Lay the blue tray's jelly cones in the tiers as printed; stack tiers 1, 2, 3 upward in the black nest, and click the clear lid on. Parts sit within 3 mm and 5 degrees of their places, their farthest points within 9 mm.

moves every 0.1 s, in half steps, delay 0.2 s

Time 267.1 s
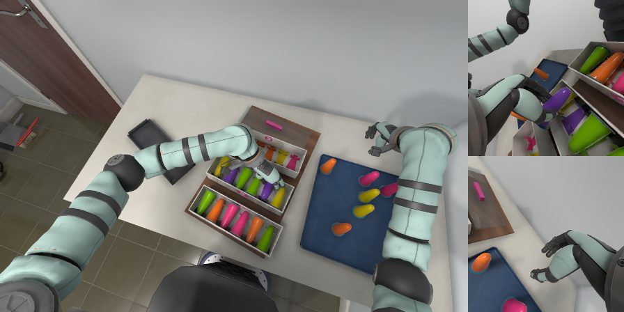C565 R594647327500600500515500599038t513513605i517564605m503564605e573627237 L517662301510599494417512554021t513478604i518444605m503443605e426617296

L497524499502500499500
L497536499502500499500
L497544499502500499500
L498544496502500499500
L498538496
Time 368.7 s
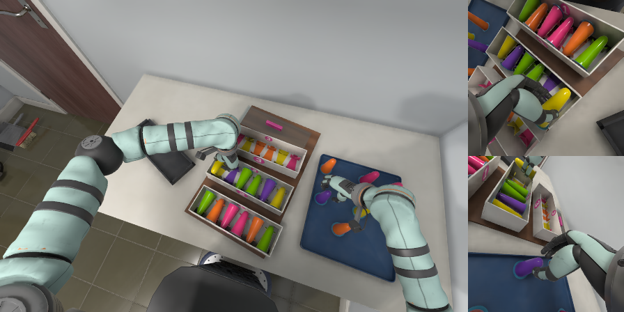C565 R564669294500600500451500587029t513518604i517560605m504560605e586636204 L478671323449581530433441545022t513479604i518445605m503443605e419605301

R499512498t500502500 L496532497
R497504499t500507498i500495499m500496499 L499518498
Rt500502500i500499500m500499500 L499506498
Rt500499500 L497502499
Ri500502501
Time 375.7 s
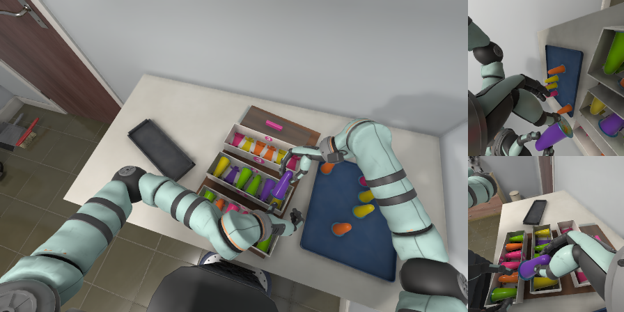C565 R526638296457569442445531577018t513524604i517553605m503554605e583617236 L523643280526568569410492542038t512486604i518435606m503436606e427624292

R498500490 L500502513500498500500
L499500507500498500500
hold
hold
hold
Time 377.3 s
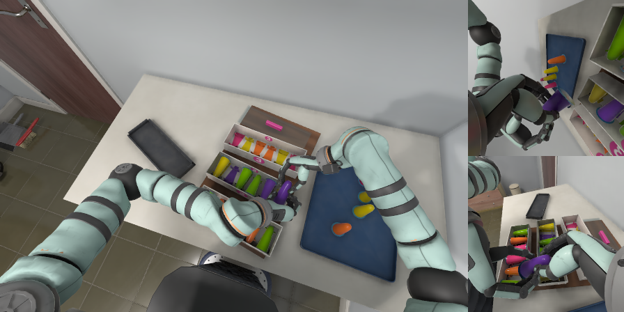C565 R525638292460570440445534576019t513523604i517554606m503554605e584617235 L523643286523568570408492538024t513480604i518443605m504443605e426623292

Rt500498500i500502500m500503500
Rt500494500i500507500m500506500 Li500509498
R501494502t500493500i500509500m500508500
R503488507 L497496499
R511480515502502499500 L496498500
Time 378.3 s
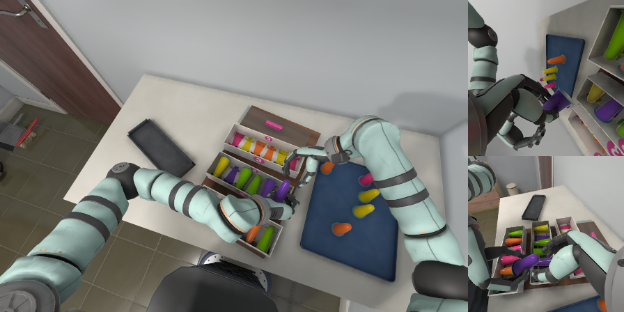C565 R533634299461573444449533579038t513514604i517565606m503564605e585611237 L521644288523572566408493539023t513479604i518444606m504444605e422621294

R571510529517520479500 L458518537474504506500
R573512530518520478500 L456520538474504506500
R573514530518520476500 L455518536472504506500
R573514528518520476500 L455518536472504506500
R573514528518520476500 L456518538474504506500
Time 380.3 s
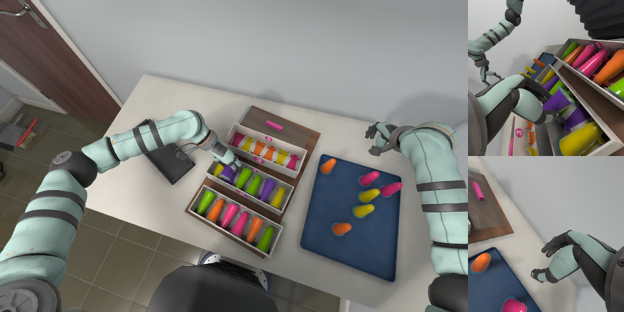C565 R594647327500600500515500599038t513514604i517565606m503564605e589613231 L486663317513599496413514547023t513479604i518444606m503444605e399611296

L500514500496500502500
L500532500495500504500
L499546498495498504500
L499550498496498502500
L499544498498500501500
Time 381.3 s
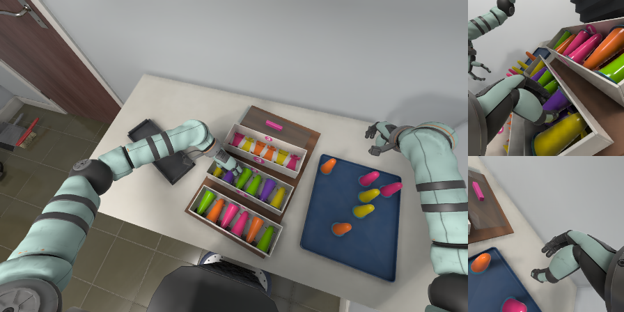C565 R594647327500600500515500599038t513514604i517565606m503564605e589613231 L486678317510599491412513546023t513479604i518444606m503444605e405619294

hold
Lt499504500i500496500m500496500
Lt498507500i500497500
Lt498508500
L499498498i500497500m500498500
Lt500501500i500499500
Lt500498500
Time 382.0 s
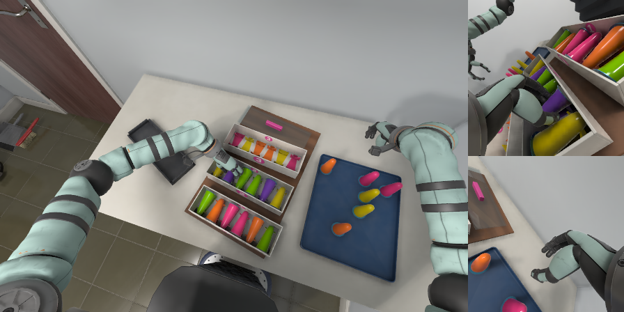C565 R594647327500600500515500599038t513514604i517565606m503564605e589613231 L486678317510599491412513546032t511486604i518441606m503441605e405619294

Lt501496500
hold
Lt500499500
Lt499501500
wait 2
L497496499t500501500
L497490499
L497478499
L496464500
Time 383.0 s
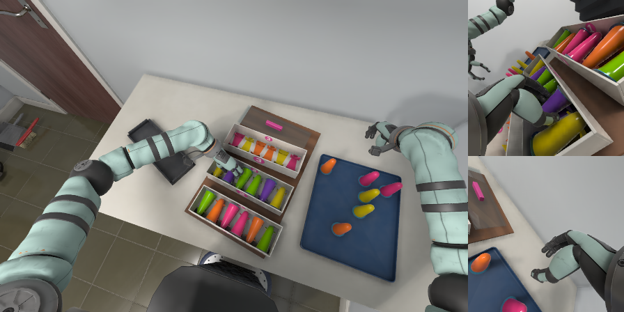C565 R594647327500600500515500599038t513514604i517565606m503564605e589613231 L486678317510599491412513546031t511484604i518440606m503440605e405619294

L496446502
L498434501
L497440499
L497454499
L497472499
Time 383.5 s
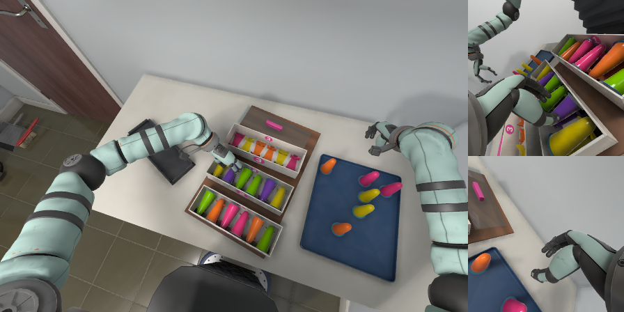C565 R594647327500600500515500599038t513514604i517565606m503564605e589613231 L486666318510599491412513546032t511484604i518440606m503440605e402612296

L499486498
hold
hold
hold
L502494499503500496500t502500500i500497500m500497500
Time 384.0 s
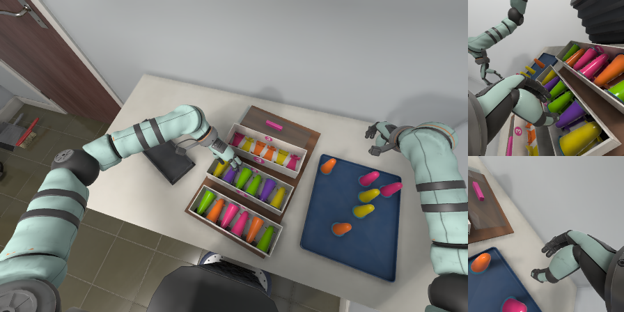C565 R594647327500600500515500599038t513514604i517565606m503564605e589613231 L486661318510599491412513546032t511484604i518440606m503440605e401611297

R497498495 L508490498506500493500
L518486500510498489500i500498500m500498500
L525482502517498483500
R498496496 L532478503521498479500
L537476505523498478500
L540474506524498476500e504512494
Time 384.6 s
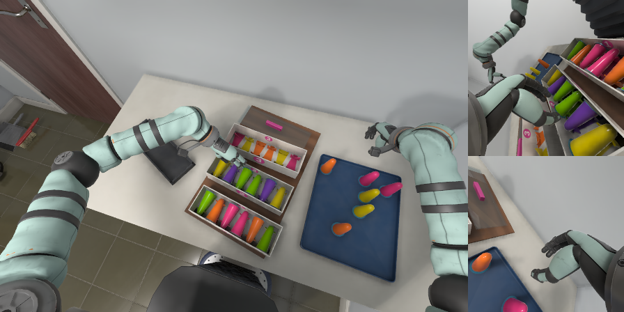C565 R594647326500600500515500599038t513514604i517565606m503564605e589613230 L491658319520598501413518547034t513484604i518437606m503437605e400613296

L539476504526498475500
L539474504526498475500
L539474504523498474500
L540474506523498474500
L540476506526498475500
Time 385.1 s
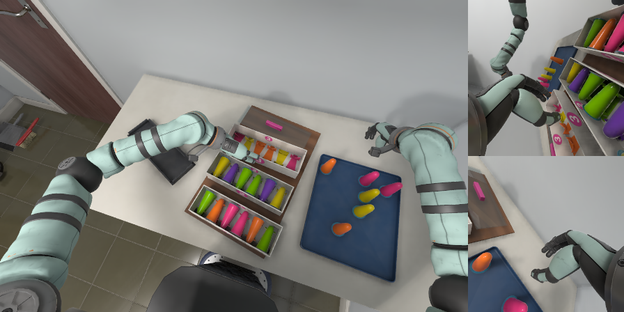C565 R594647326500600500515500599038t513514604i517565606m503564605e589613230 L503651321542588523418526550034t513484604i518437606m503437605e401617294

L537476505524498476500
L535478504522498476500
L528482503518498483500
L518488500512498488500
L509492500
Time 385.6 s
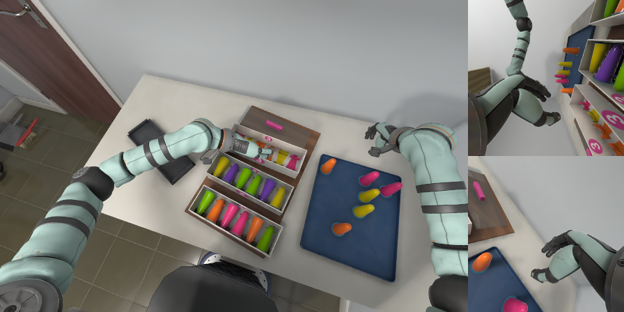C565 R594647326500600500515500599038t513514604i517565606m503564605e589613230 L514645324559570541423532555034t513484604i518437606m503437605e405625290

L504494498503500496500
hold
hold
hold
hold
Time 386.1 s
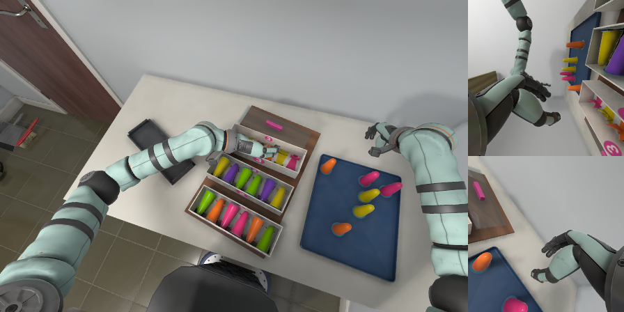C565 R594647326500600500515500599038t513514604i517565606m503564605e589613230 L516644324562565544424533556034t513484604i518437606m503437605e406626289

R499494498e500508504 Le501500506
Re502512504 L499494498
Re504514505 Le499510512
R497492499e507516506 Le497512512
Re510520507 Le497514517
Re512522507 Le496518520
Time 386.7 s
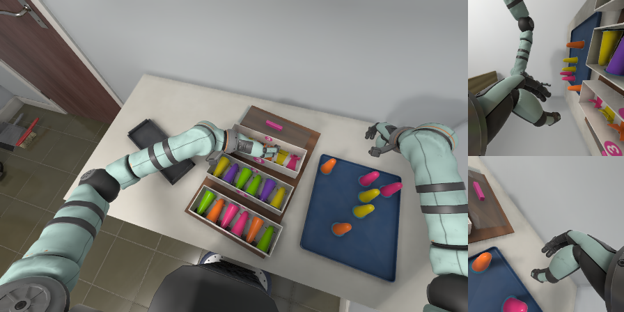C565 R594647326500600500515500599038t513514604i517565606m503564605e591616230 L516644324562565544424533556034t513484604i518437606m503437605e406628292

R499494498e513524509 L496494497e497520521
Re513526509 Le496520524
Re516526510 L499494498e498522525
Re514526511 Le499524527
Re514526511 Le501522526
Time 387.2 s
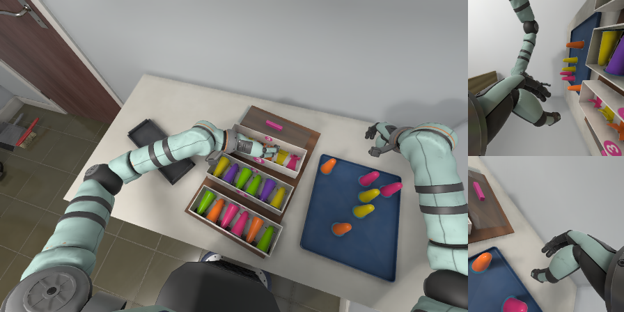C565 R594647326500600500515500599038t513514604i517565606m503564605e595623232 L516644324561565544424533556034t513484604i518437606m503437605e404633298

Re513526514 Le500522524
Re512526512 Le502524523
Re510524513 L498496496e502522523
Re510520513 Le503518521
R499498498e508518512 L499498498e503516516
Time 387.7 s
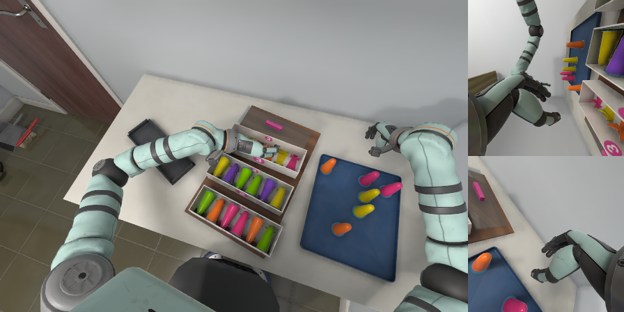C565 R594647326500600500515500599038t513514604i517565606m503564605e599630235 L516644324562565544424533556034t513484604i518437606m503437605e403639305

Re504516509 Le504514514
Re504512509 L499498498e502512510
R498498496 L498500496e503510505
Le503506503
hold
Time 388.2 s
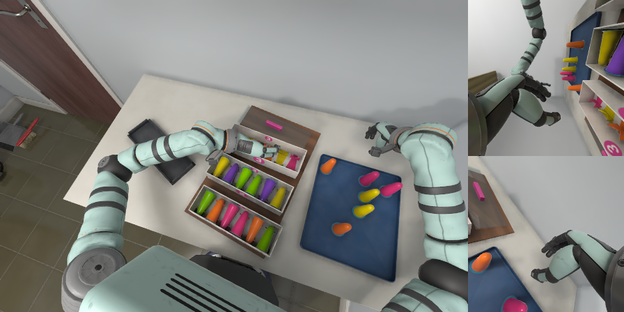C565 R594647326500600500515500599038t513514604i517565606m503564605e601633236 L516644324562565544424533556034t513484604i518437606m503437605e404642308

hold
hold
hold
R500502496 L502498490503500501500
R504506489 L507498477503502503500
R511514482 L517498455506504504500
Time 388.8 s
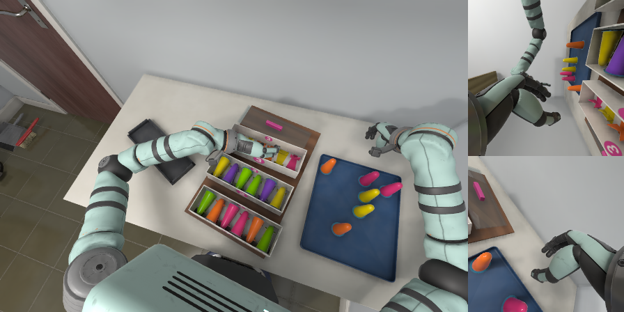C565 R594647326500600500515500599038t513514604i517565606m503564605e601633236 L517644324561565545424533557034t513484604i518437606m503437605e404642309

R516522473500498500500 L522500434511506506500
R520528467 L528500419515506508500
R523530465 L532500408515508508500
R526532461 L535500404517508508500
R524532462501498502500 L534500407518508509500e572506504
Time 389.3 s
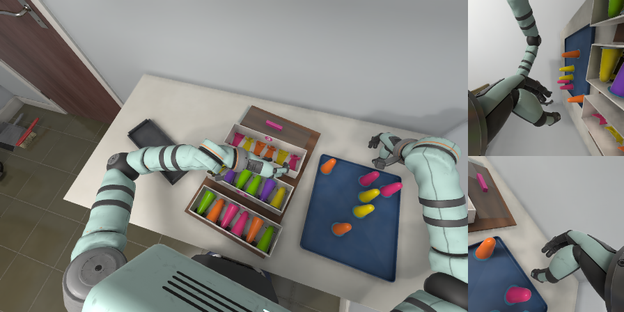C565 R599654319500600500514500599038t513514604i517565606m503564605e604637227 L523644306560564549426521564034t513484604i518437606m503437605e413643310

R522530466 L531498415515508508500
R518524472 L524498427512508508500
R512516479 L516500449509506505500
R505508487 L508498470
L502498486501502502500
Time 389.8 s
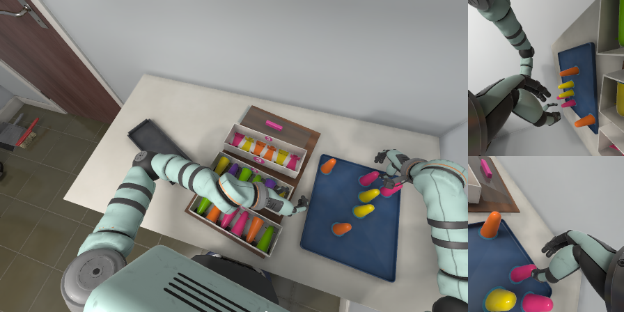C565 R605662311499600501513499599038t513514604i517565606m503564605e606640217 L531645285559561553429507570034t513484604i518437606m503437605e430643311

R499498498
L498498496500500500500
hold
hold
hold
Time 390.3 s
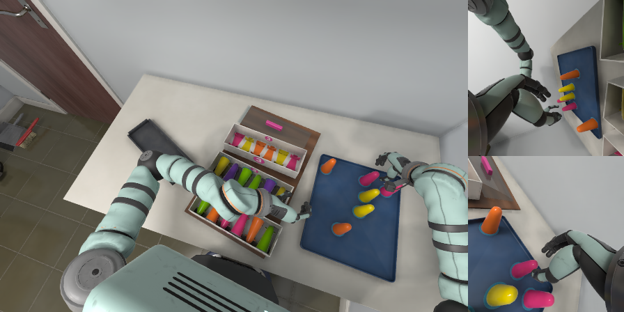C565 R605663310499600500513500599038t513514604i517565606m503564605e606640216 L532645283559561553429506571034t513484604i518437606m503437605e432642311

R496504500t500505500i500494500m500495500
R497516497
R497528497t500505500m500495500
R497534497t500501500m500499500
R499532498499500498500t500505499i500495499m500498499
R497522499t500499500i500499500m500499500
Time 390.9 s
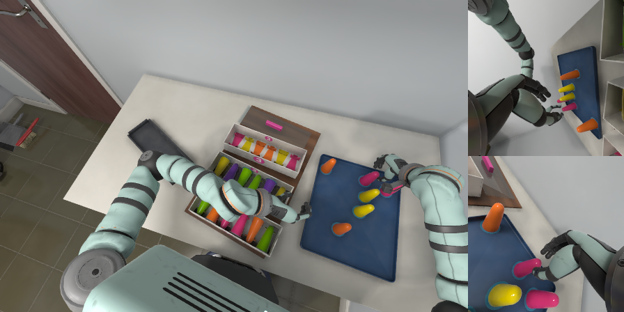C565 R605668310499600500513500599028t513519604i517559606m503559605e606643215 L532645283559561553429506571034t513484604i518437606m503437605e432642311

R497512499t500504499i500497499m500498499
Rt500500501i500502500m500499500
hold
Rm500500501
hold
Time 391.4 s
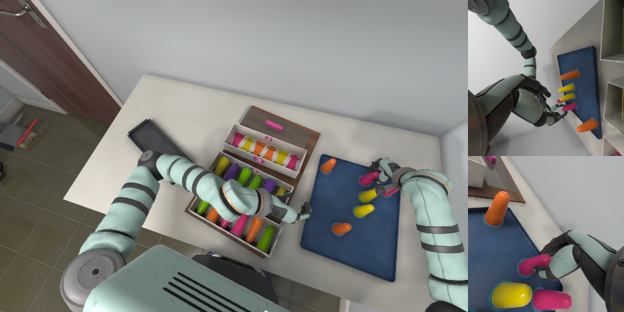C565 R605673310500600500513500599024t513521605i517558605m503558605e605645215 L532645283559561553429506571034t513484604i518437606m503437605e432642311

hold
R497498499t500504500i500498500m500497500
R497500499t500506500i500496500m500494500
Rt500506500i500495500
Rt500501500i500495500m500499500
Rt500505498i500498499m500498498
Rt501510497i500496498m501497498
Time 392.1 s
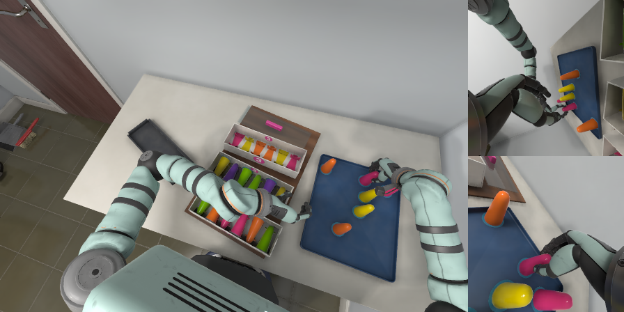C565 R605673310500600500513500599019t513523605i518555606m503555606e605645215 L532645283559561553429506571034t513484604i518437606m503437605e432642311

Rt501513496i500495498m501496498
hold
Rm500496499
hold
Rt500510497
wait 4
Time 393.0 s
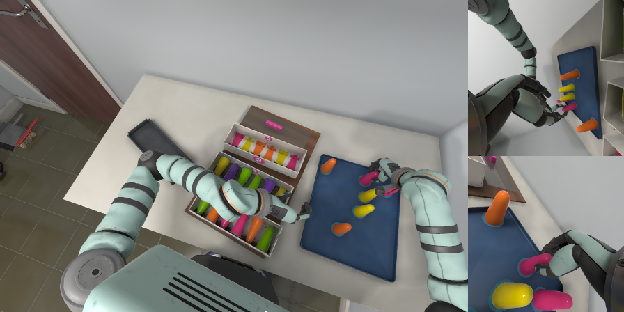C565 R605673310500600500513500599018t513525604i518555605m503555605e605645215 L532645283559561553429506571034t513484604i518437606m503437605e432642311

hold
R497488497
R493476499
R480462500498500505500
R464452499494500511500
R443446500488500517500
R426444501485500520500
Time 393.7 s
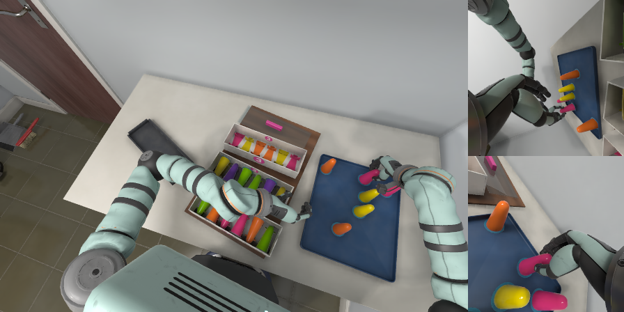C565 R601667310496600498513503599018t513525604i518555605m503555606e606641217 L532645283559561553429506571034t513484604i518437606m503437605e432642311

R415444502483500525500e493474547
R410446502482500528500
R407448504482500528500
R407448504482500528500
R406448502482498528500 L497496499
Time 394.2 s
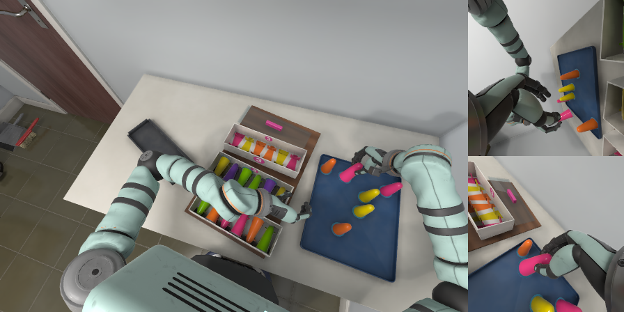C565 R578653310474595482511521597018t513525604i518555605m503555606e605633228 L532645283559561553429506571034t513484604i518437606m503437605e432642311

R406450502482500528500
R406450502480500529500
R406450502482500528500
R415454502484500527500e475490545
R428460501487500524500e475496540
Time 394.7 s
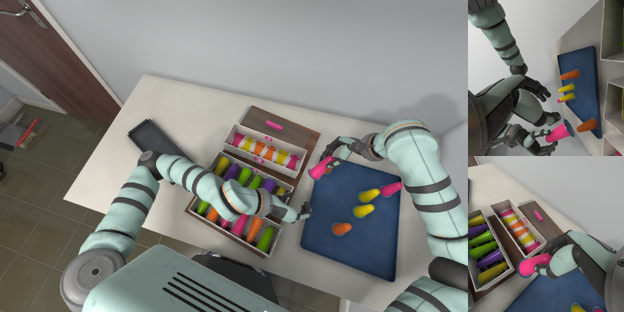C565 R552639311451581467503539592018t513525604i518555605m503555606e600624241 L532645284559561553429506571034t513484604i518437606m503437605e432642311

R447472500492500515500
R469482499495500509500
R484490499
R495494498499500503500
hold
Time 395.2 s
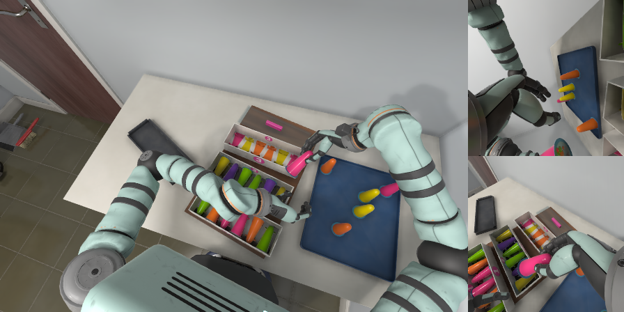C565 R540633311441571461497546589018t513525604i518555605m503555606e597623247 L532645284559561553429506571034t513484604i518437606m503437605e432642311

hold
R497498499
hold
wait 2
R495500489499500498500 L492490502499500503500t500502500i500498500m500498500
R489506476498500496500 L485484507498500505500
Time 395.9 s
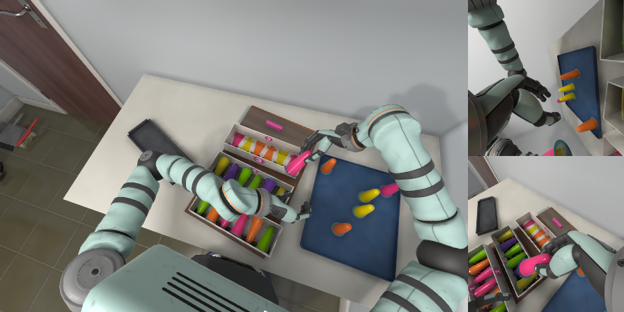C565 R540633311441570461497547588018t513525604i518555605m503555606e596623247 L532645284559561553429506571034t513484604i518437606m503437605e432642311

R482512462495498494500 L482476517498500510500
R477518451491496491500 L479472525495502513500
R478516453493496490500 L485482529494502511500
R483512464495498494500 L496496529497500508500
R490506478 L502504523498500505500
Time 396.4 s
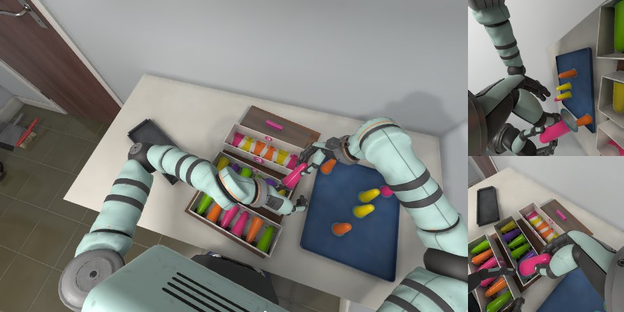C565 R536637301446572456498551586018t513525604i518555605m503555606e599622243 L528640289553568550430502571038t513486604i518436606m503435605e427632314

R496500491497500499500 L505506515
R497498497 L503504507501500502500
hold
L499498498
hold
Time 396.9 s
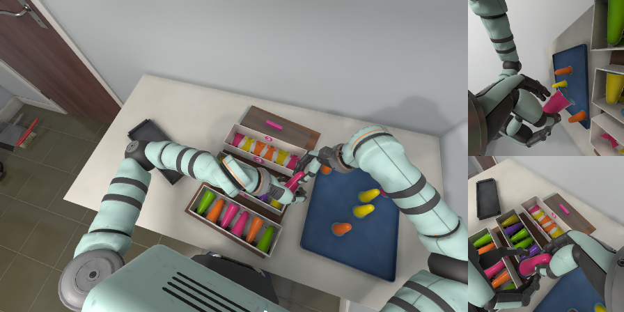C565 R534639298447572455499553585018t513525604i518555605m503555606e600622242 L529642293551570550430501571038t513486604i518436606m503435605e427632314

hold
L499498498t500497500i500503500m500503500
Lt500495500i500506500m500505500
L498498496m500505500
L498498496t500496500i500506500m500505500
Lt500496500i500505500m500505500
Lm500504500
Rt501507498i500496499m500497499 Lt500496500i500502500
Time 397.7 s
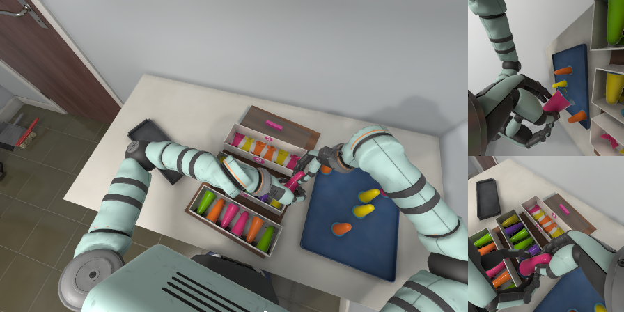C565 R534639298447572455499553585018t513525604i518555605m503555606e600622242 L529642293551570550430501571026t513481604i518442606m503441605e428632314

Rt500502500i500499500m500499500 Lt500498500i500504499
R498494496t500499500i500501500m500501500 L499496498t500494498i500507498m500502499
Rt500499500i500501500m500501500 Lt501489497i500510497m500503498
Rt500498500i500502500m500502500 L497496499
R497496499t500498500i500502500m500503500 L497496499t501488497m500504499
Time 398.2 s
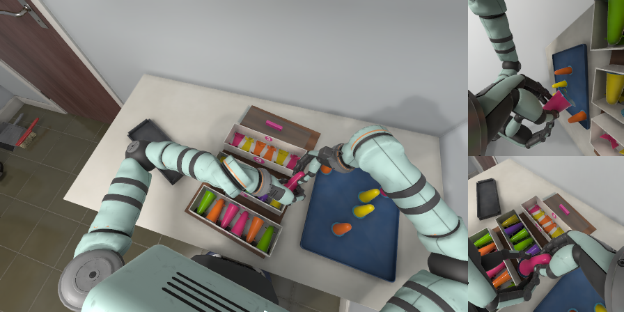C565 R534638298447572455499552585020t513524605i518557605m503556606e600622242 L529642293551570550430501571022t513479604i518445605m503444605e428632314

Rt500494500i500506500m500507500
R501492502t500492500i500508500m500508500 Lm500503500
R507488506t500493500i500505500m500505500 Li499509497
R518482509502498499500 L500498500497500499500
R530478513503498497500 L499500503496500500500
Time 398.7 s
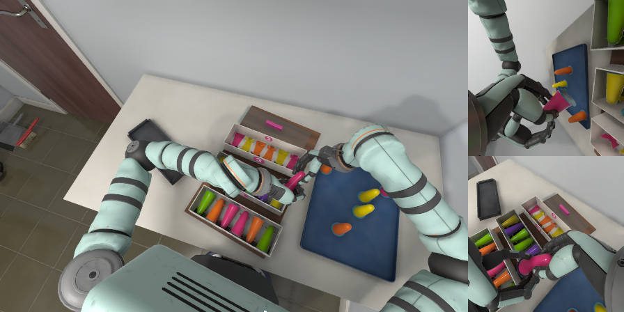C565 R535637299447572455499553585034t513517604i518564605m503564606e600621242 L529642293551570550430501571020t513478604i518445605m503446605e428632314

R547486511508496494500e504500494 L501504513488498499500
R562498506513492490500t500499500e508512485 L506508522481498498500
R576512502516490488500 L509512529475498498500
R585522498517488485500 L510516535471498498500
R590528494519488484500 L511518539468498497500
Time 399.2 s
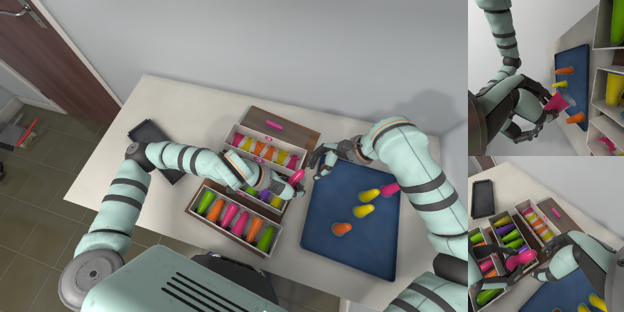C565 R548636302453578458497546589037t513514604i518564605m503564606e602621238 L531644297552575542429509570020t513478604i518446605m503446605e426635313

R590530494521488484500 L510520541465498496500
R590532494520486482500e510536464 L510520541465498496500
R590532494520486482500 L510522541466498498500
R590530494521486484500 L510520541466498498500
R591530493521486484500 L511520539466498498500
